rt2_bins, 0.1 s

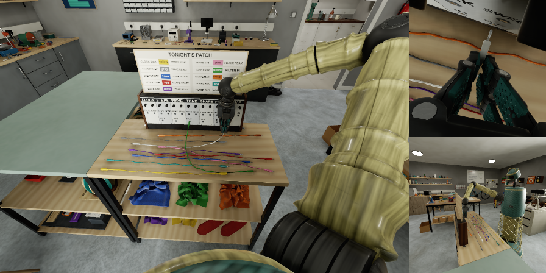R 628 -562 73, 5 -4 -100, -64 -77 0, 8. Base. Head -37 40. Camera 118 -52 623, 61 -46 -65, -60 -80 0

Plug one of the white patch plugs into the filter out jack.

0 130 127 129 128 128 128 255 128 128 128 128 128
